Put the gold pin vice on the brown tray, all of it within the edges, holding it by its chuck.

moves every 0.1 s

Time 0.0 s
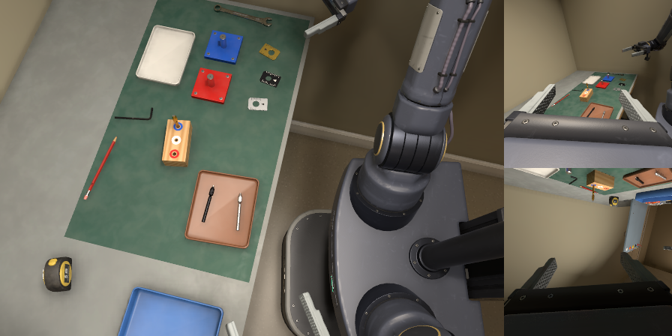C571 R517668396413507450550512414110e579607372 L503651249465507593591526533110e583597201

R500499499500500500485 L500500499
R496501495500501498500
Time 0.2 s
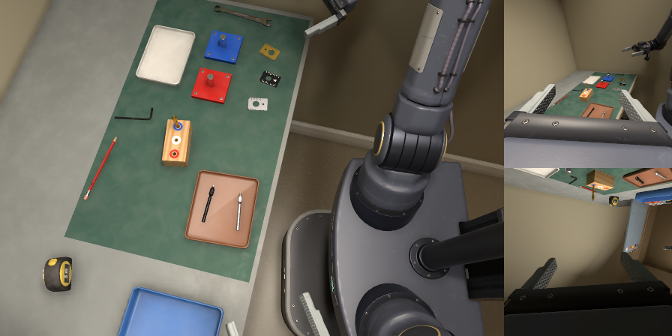C571 R517668396413507451550512414110e579607372 L503651249465507593591526533110e583597201

R488504487501503495470
R478508478502505492500
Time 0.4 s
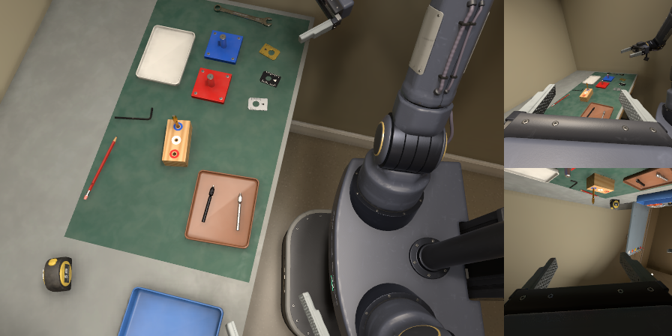C571 R514669392412512453548510413100e579605369 L503651249465507593591526533110e583597201

R469511470502507489460
R464513466502508487472
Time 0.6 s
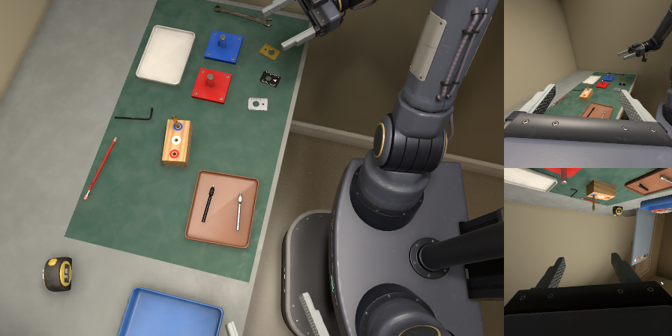C571 R506672385411520458544507410072e577602364 L503651249464507593591526533110e583597201

R463514466503508486472
R464516467503509486500
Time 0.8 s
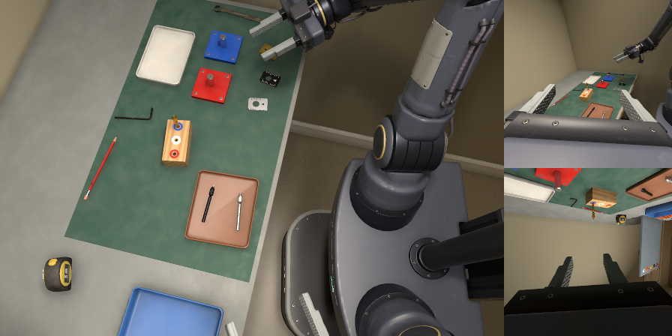C571 R497675378412530464539505408051e576599357 L503651249464507593591526533110e583597201

R463517467503509485485
R464518469502509485500
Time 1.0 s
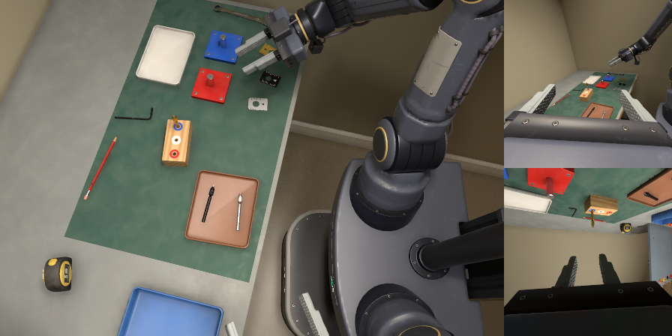C571 R489680370414541471533502406037e576597352 L503651249464507593591526533110e583597201

R464520471502509486500 L501499500
R463522473503509486500
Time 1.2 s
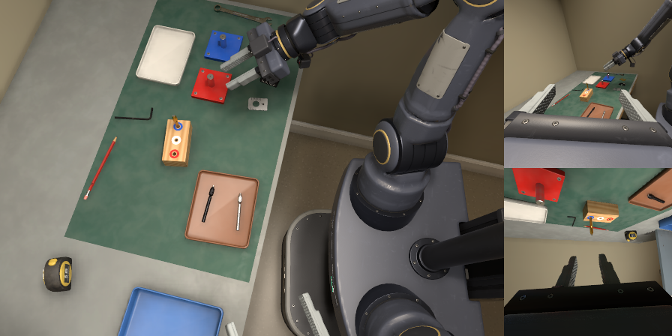C571 R481684364417551477527501404037e576597351 L503651249464507593591526533110e583597201

R463523475503509486500
R469520480502507488500
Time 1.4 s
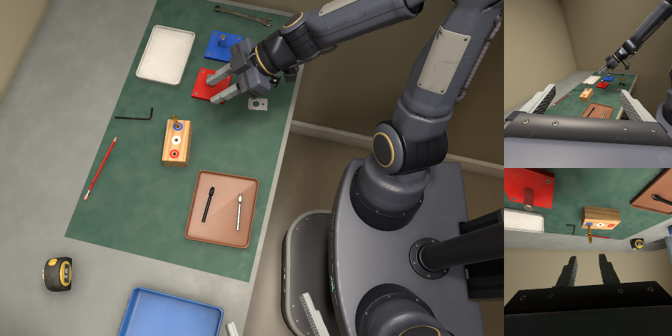C571 R473690359421559483521500402037e575599357 L503651249464507593591526533110e583597201

R478515487501505492500
R484511493501504494500
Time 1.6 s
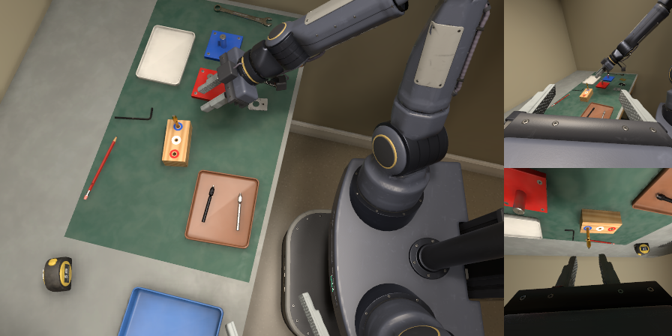C571 R469693357424564486518500402037e571601363 L503651249465507593591526533110e583597201

R486511494501503495500
R486511494501503495500
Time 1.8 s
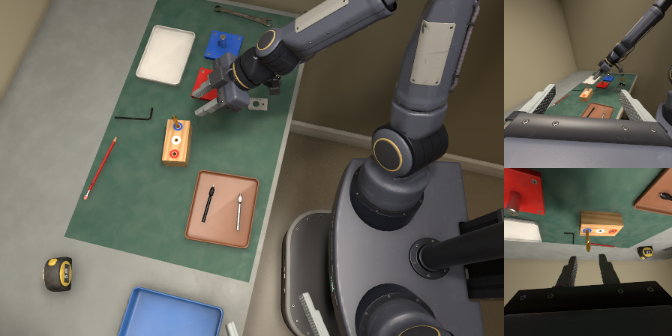C571 R466696355427567488515500401037e568603365 L503651249464507593591526533110e583597201

R486512496501503495500
R489510497501503496500
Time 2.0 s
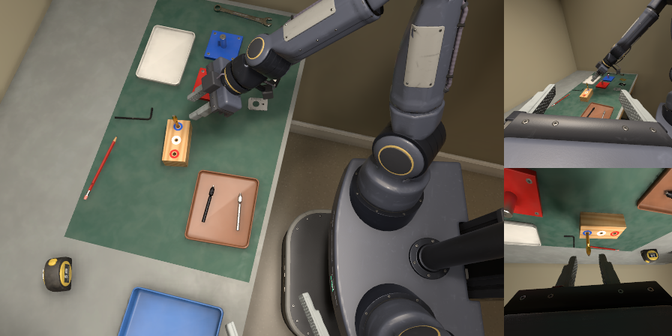C571 R462698355429570491513500401037e562603364 L503651249464507593591526533110e583597201

R495505498
hold
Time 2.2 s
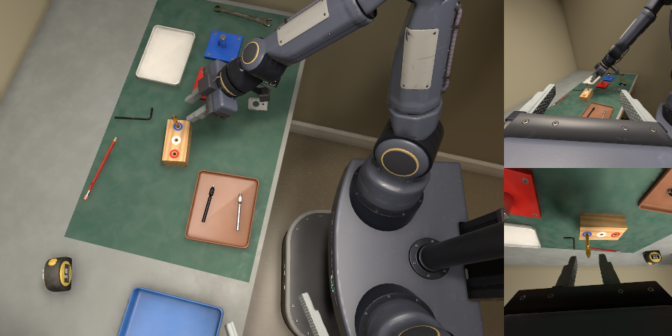C571 R462699354429570491512500401037e559603362 L502651249465507593591526533110e583597201

R501499500
hold
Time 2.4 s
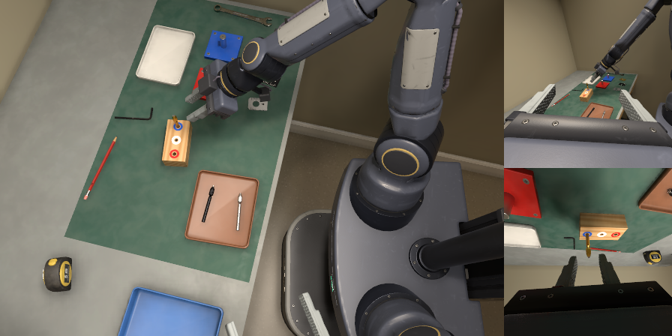C571 R462699354429570491512500401037e559603362 L503651249465507593591526533110e583597201

R498502499
R493508499
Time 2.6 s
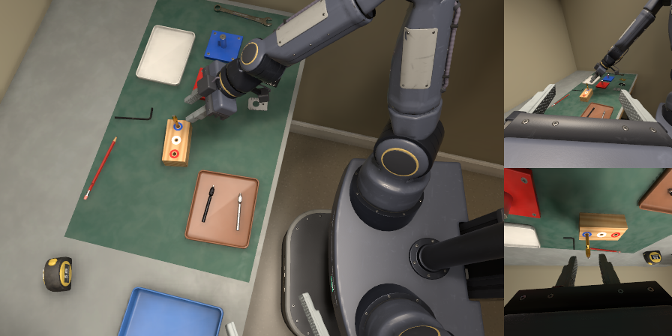C571 R461700354429570492512500401037e558603363 L503651249465507593591526533110e583597201

R487514498
R483518497
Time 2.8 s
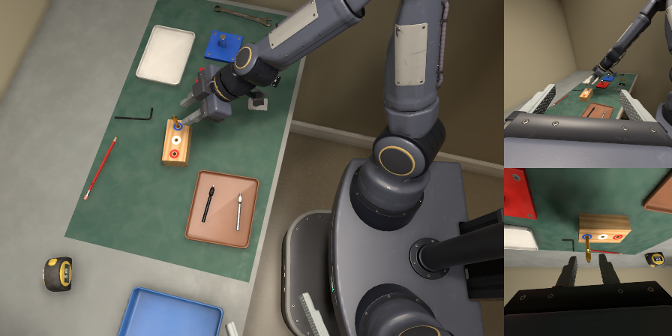C571 R457704354430570491512500401037e555606367 L503651249465507593591526533110e583597201

R482518497
R487512498
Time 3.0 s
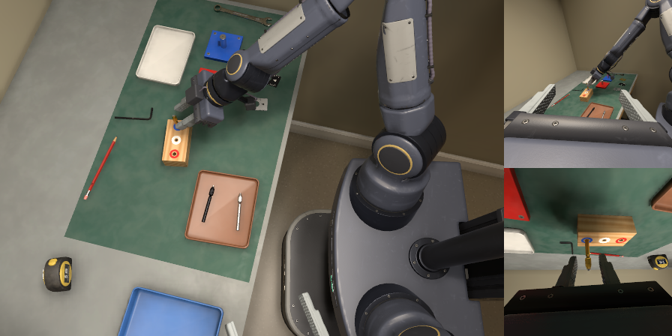C571 R453708353430570491512500401037e550611372 L502651249465507593591526533110e583597201

R493506499
hold
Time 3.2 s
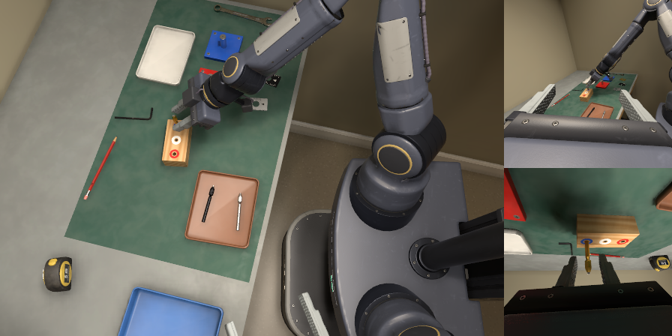C571 R452709353430570491512500401037e548613374 L503651249465507593591526533110e583597201

R501500500
hold
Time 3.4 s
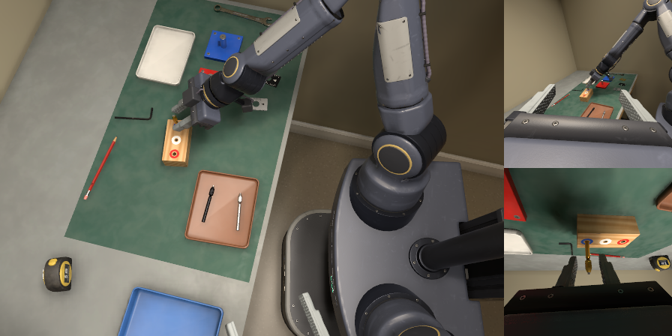C571 R452709353429570491512500401037e548614374 L503651249465507593591526533110e583597201

R501500500500500500463
hold
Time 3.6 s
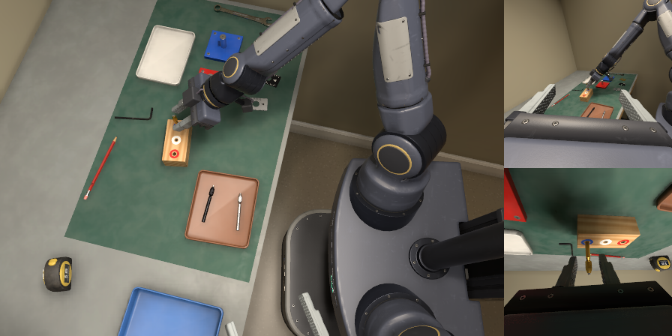C571 R452709353429570491512500401037e548614374 L503651249465507593591526533110e583597201

hold
hold
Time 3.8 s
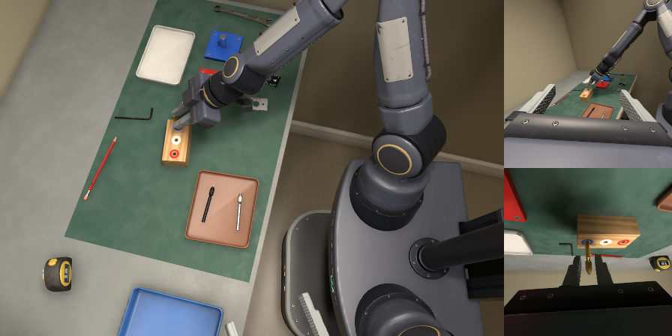C571 R452709353429570491512500401015e548614374 L503651249465507593591526533110e583597201

hold
hold
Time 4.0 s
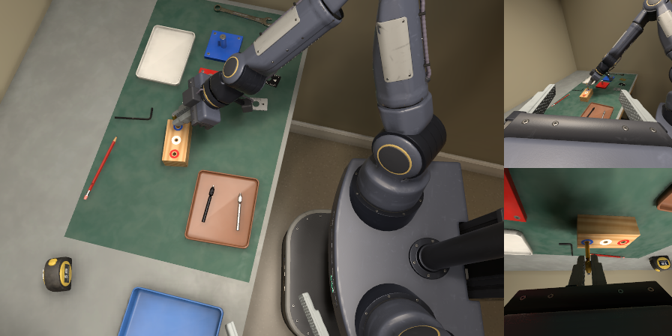C571 R452709353429570491512500401010e548614374 L503651249465507593591526533110e583597201

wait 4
R501498499
hold
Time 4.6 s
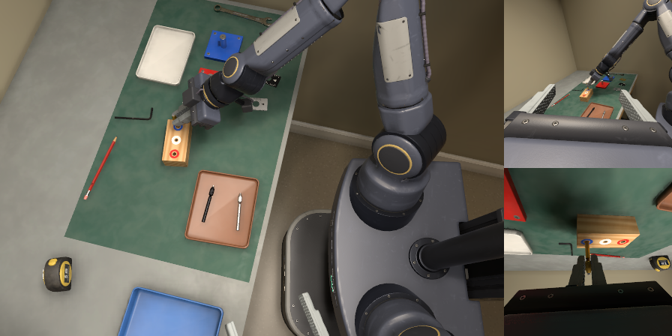C571 R452709353429570491512500401010e548614374 L503651249465507593591526533110e583597201

hold
R502491500
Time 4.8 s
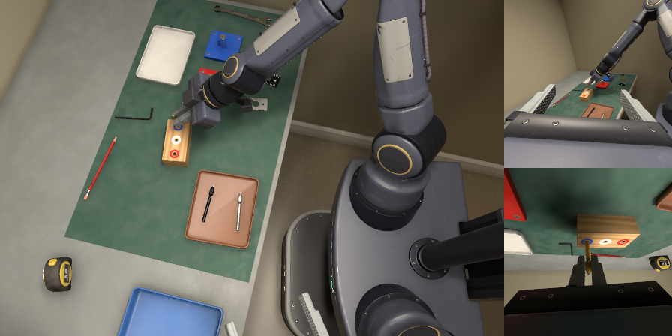C571 R452709353430570491512500401010e548613374 L502651249465507593591526533110e583597201

R502484500
R501479499
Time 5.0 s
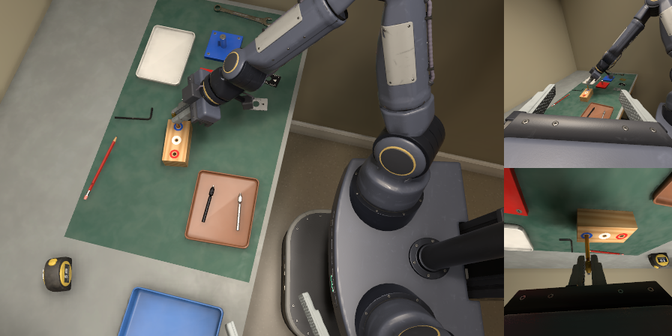C571 R452705353430570491512500401010e549610370 L503651249465507593591526533110e583597201

R500477499
R501476499502498500500
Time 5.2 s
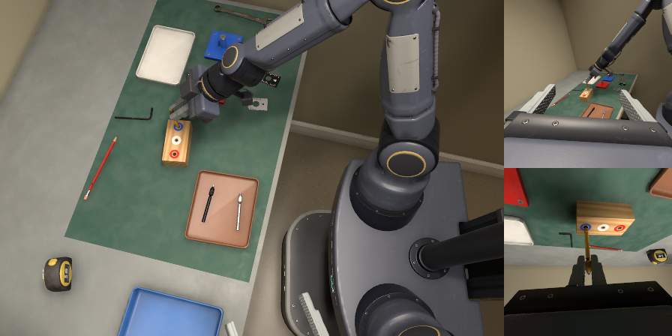C571 R452700353429570491513500401010e549605361 L502651249465507593591526533110e583597201

R503482497508491501500
R505489494514483502500
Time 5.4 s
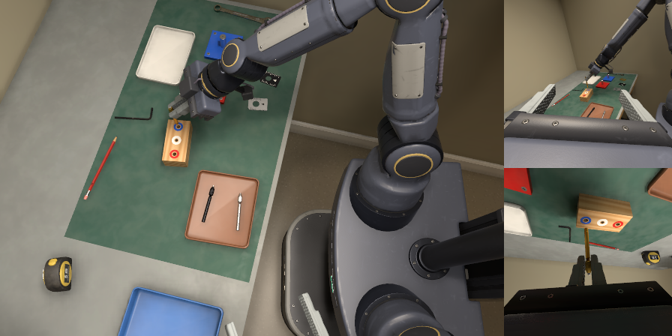C571 R453696352430570490522508403010e551602355 L503651249465507593591526533110e583597201

R507495489519477503500
R509496483523472503500
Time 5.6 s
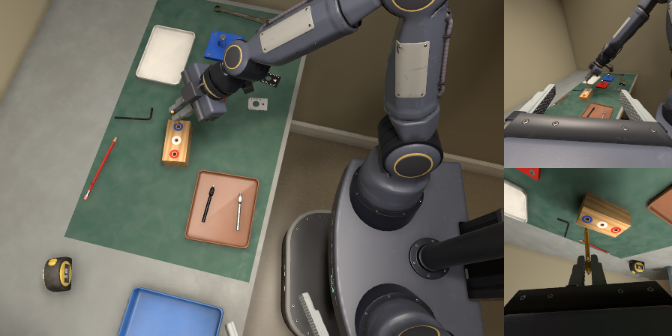C571 R454696349430571488539524411010e552601355 L503651249465507593591526533110e583597201

R511497480524471504500
R512499477524471505500
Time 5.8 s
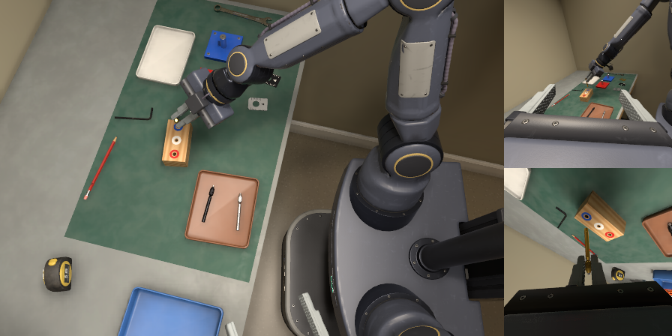C571 R457695344431571485557540428010e554601355 L503651249465507593591526533110e583597201

R513501475525470505500
R513502475524471505500
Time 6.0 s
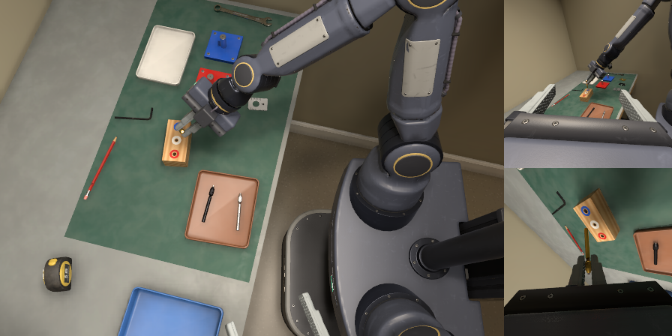C571 R459696339432571483569555452010e556600355 L503651249465507593591526533110e583597201

R512503474524472506500
R513504473525472506500
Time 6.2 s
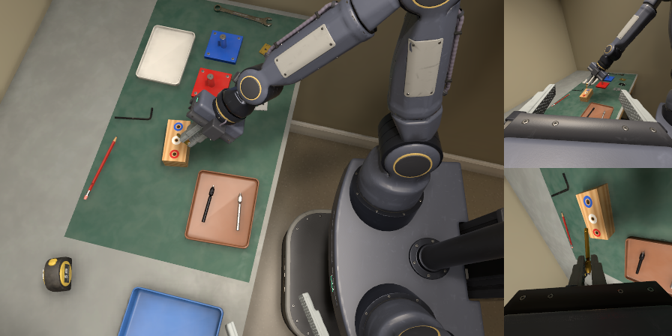C571 R462697333432571482573564478010e557600356 L503651249465507593591526533110e583597201

R513505471524473506500
R514506470525472506500
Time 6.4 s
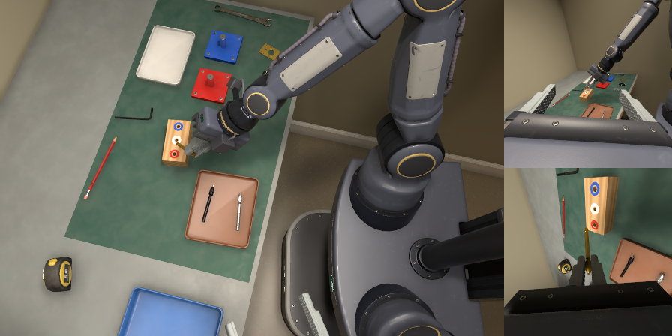C571 R465698326433572481572569507010e556599354 L503651249465507593591526533110e583597201

R514508470526473506500
R514508470526473507500
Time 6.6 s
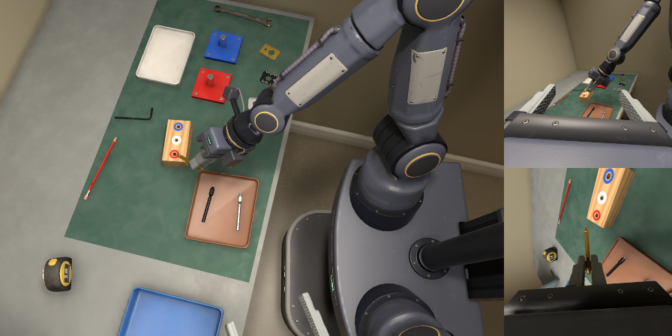C571 R467700320433572482564568536010e555598349 L503651249465507593591526533110e583597201

R514509469526473507500e493494469
R515511470526474506500
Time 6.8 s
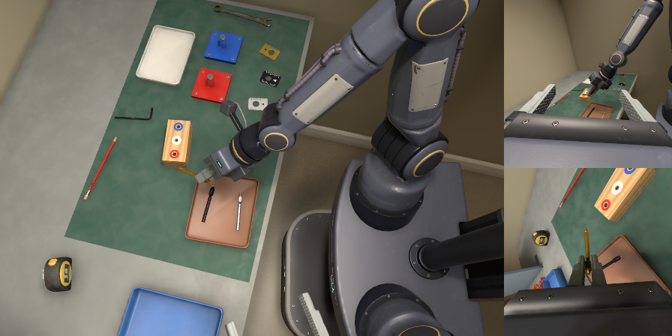C571 R470702313433572482551562560010e553597343 L503651249465507593591526533110e583597201

R515513468527474506500
R515516468527474506500
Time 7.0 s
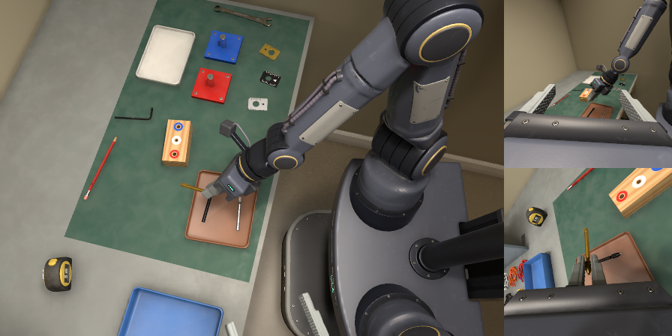C571 R474705306433573484534548581010e552596333 L503651249465507593591526533110e583597201

R514518469527474506500
R514521471527475506500
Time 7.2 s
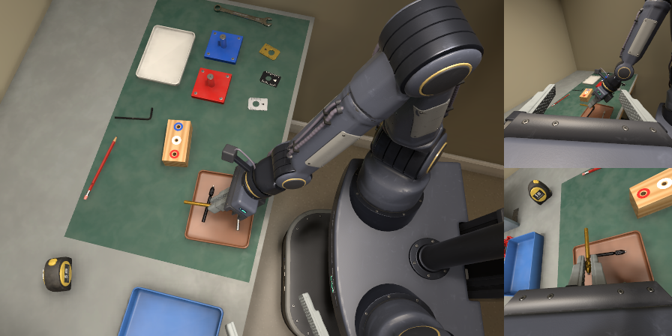C571 R476710299433573486514531594010e549596322 L503651249465507593591526533110e583597201

R512524476525478505500
R509525482521482503500
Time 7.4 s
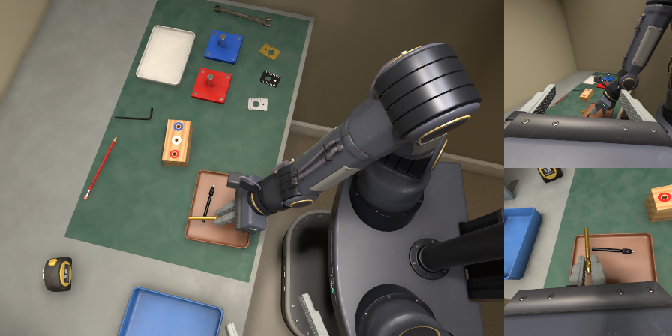C571 R479715294432573489498513599010e547599308 L503651249465507593591526533110e583597201

R506523489515486502500
R504518494510491501500
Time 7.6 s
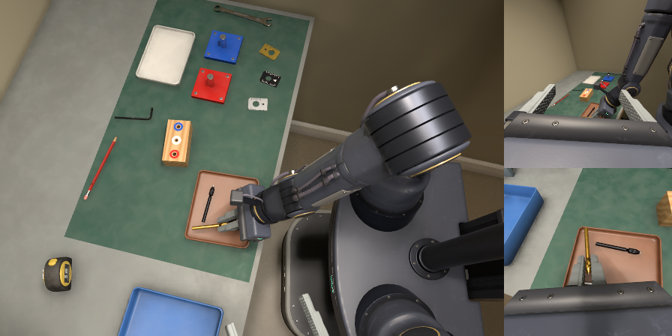C571 R480720292433573490489503599010e545602298 L503651249465507593591526533110e583597201

R502509499505496501500
R501502500
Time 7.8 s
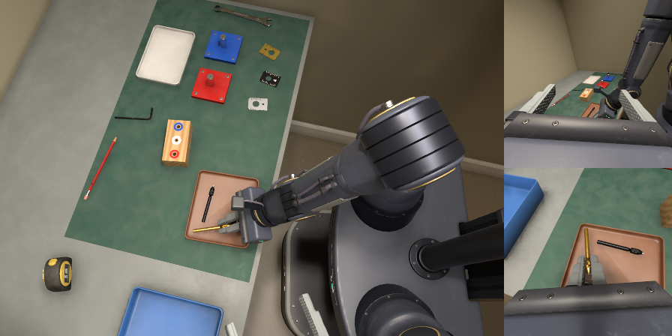C571 R480722292432573491486499599010e544604295 L503651249465507593591526533110e583597201

hold
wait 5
R500500501
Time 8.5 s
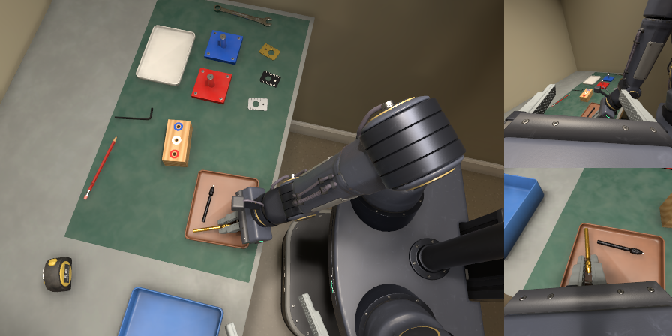C571 R480722292432573491486500599010e543604295 L503651249465507593591526533110e583597201

R500502501
R501504501
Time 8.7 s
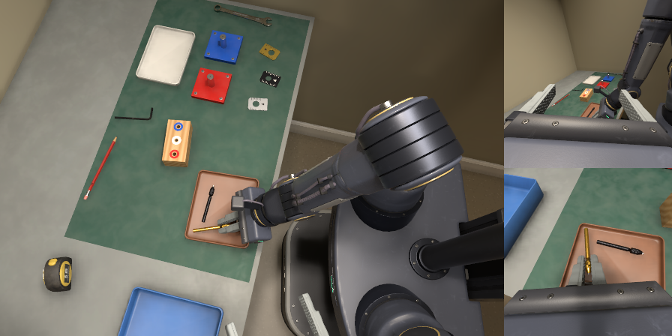C571 R480722292432573491486500599010e543605295 L503651249465507593591526533110e583597201

R501505501
R501505501
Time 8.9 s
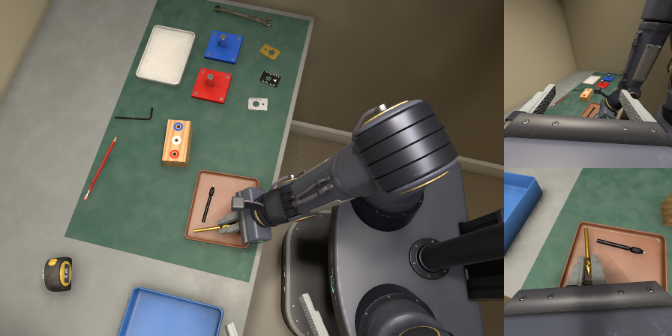C571 R480724292432573491486500599010e541606294 L503651249465507593591526533110e583597201

R501503500
R501502500
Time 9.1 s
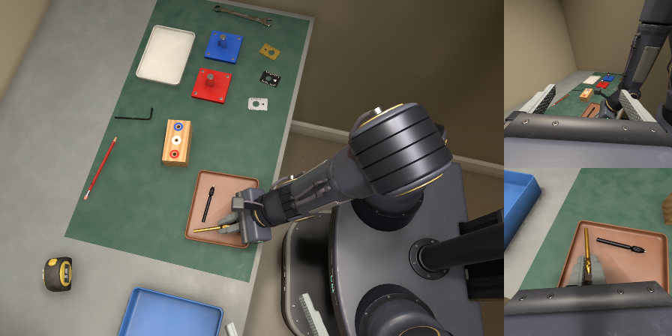C571 R480724292432573491486500599010e541606293 L503651249465507593591526533110e583597201

R501502501
R501502501
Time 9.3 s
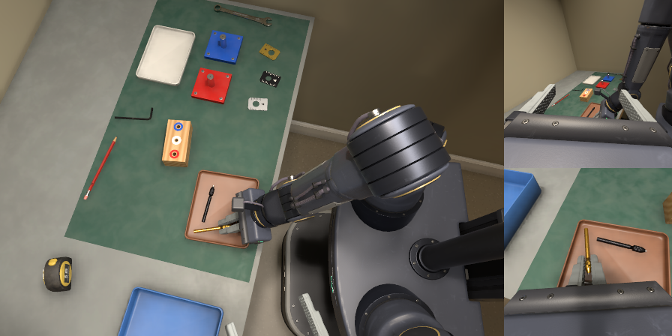C571 R480725292432573491486500599010e540607293 L503651249465507593591526533110e583597201

R501502500
R501499501
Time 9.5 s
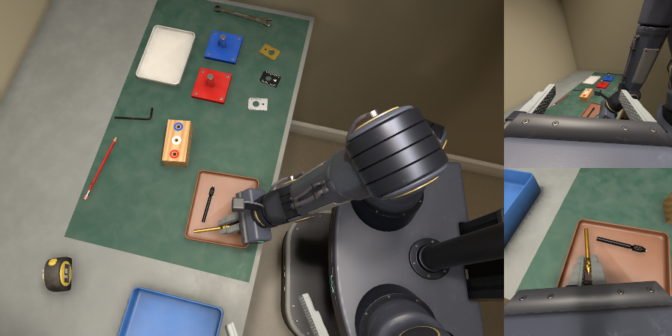C571 R480725292432573491487500599010e540607293 L503651249465507593591526533110e583597201

hold
hold
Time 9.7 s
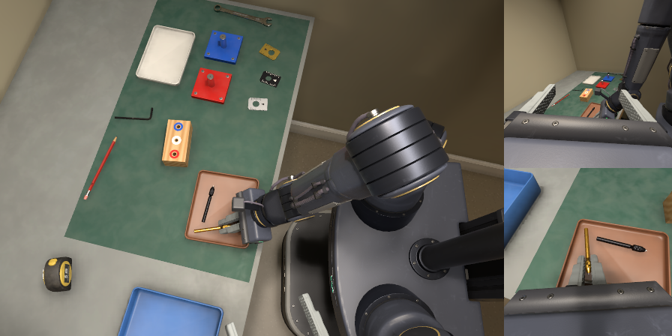C571 R480725292432573491486500599010e540607293 L503651249465507593591526533110e583597201

hold
hold
hold
R501499500
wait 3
R500499500500500500510
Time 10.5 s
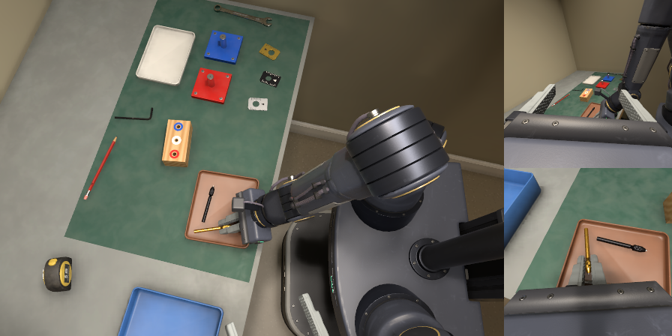C571 R480725292432573491486500599010e540607293 L503651249465507593591526533110e583597201

hold
R501499501
